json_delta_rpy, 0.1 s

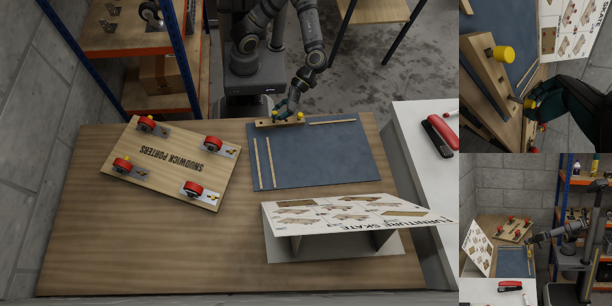R 426 97 88, -4 -70 -71, 100 -6 0, 15, tips 13 23 104, 20 52 105, 6 50 105. Base. Camera 973 -34 890, -44 -4 -90, 1 100 -5

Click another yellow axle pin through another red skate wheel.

{"arm": {"position": {"x": 9.4, "y": -14.0, "z": 7.0}, "rotation": {"roll": 4.5, "pitch": -1.5, "yaw": -5.7}, "grip": 0.00}}
